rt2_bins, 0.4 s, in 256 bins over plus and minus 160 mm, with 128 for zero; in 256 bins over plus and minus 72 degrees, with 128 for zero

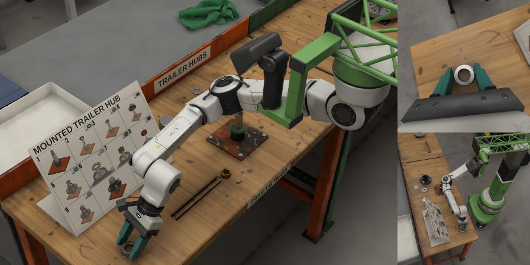R 621 523 22, 6 57 -82, 99 -11 0, 49. Base. Camera -147 1054 1280, 51 -53 -68, -72 -69 0

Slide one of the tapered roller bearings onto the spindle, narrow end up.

0 133 92 157 128 128 128 143 128 128 128
